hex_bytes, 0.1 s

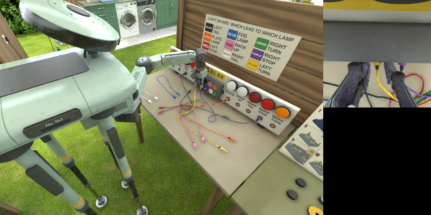R 273 663 956, 14 99 10, 60 0 -80, 24. Base. Camera 1559, -1 68 73, 100 1 0

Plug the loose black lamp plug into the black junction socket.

7D77F479D8107F87E6CCC800800800
